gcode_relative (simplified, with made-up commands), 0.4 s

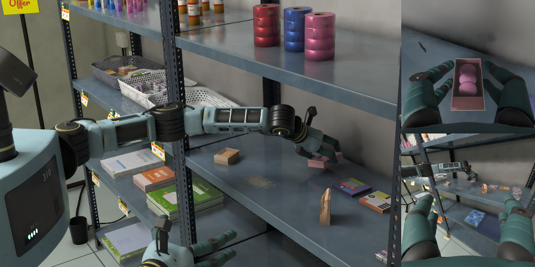R 483 -84 178, 19 98 -8, 98 -19 -4, 112, tips 19 -66 131, 19 66 131, -19 66 131, -19 -66 131. L 671 598 52, 48 59 -65, 85 -51 17, 45, tips 19 31 131, 19 -31 131, -19 -33 131, -19 33 131. Camera 747 -896 707, -26 89 -36, 96 26 -7

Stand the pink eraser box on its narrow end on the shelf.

T2 G91 G1 X-19.8 Y3.9 Z6.4 A-33.8 B-13.7 C28.8 S46.2
T2 M100 (middle) 0.0 0.9 0.1
T2 M100 (ring) 0.0 -1.3 0.1
